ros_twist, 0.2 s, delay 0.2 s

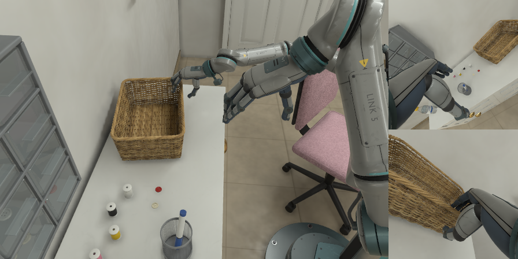R 771 11 909, 32 12 -94, 88 33 35, 52, tips 15 15 121, 21 82 123, 4 81 122, -12 83 120, -28 84 106. L 386 380 1223, 0 0 -100, -93 -36 0, 93, tips 15 10 122, 21 -103 119, 4 -105 123, -13 -106 119, -28 -102 98. Camera 290 828 1586, 34 -65 -68, -89 -46 0

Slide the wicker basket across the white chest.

right_twist: {linear: {x: 0.000, y: 0.000, z: 0.000}, angular: {x: 0.00, y: 0.00, z: 0.00}}
right_gripper: {position: 0.046}
right_thumb: {thumb_x: 0.000, thumb_y: 0.013, thumb_z: 0.000}
right_index: {index_x: 0.000, index_y: -0.009, index_z: -0.002}
right_middle: {middle_x: 0.000, middle_y: -0.009, middle_z: -0.002}
right_ring: {ring_x: 0.000, ring_y: -0.010, ring_z: 0.000}
right_little: {little_x: 0.000, little_y: -0.002, little_z: 0.001}
left_twist: {linear: {x: 0.000, y: 0.000, z: 0.000}, angular: {x: 0.00, y: 0.00, z: 0.00}}
left_gripper: {position: 0.093}
left_thumb: {thumb_x: 0.000, thumb_y: 0.000, thumb_z: 0.000}
left_index: {index_x: 0.000, index_y: 0.000, index_z: 0.000}
left_middle: {middle_x: 0.000, middle_y: 0.000, middle_z: 0.000}
left_ring: {ring_x: 0.000, ring_y: 0.000, ring_z: 0.000}
left_little: {little_x: 0.000, little_y: 0.000, little_z: 0.000}
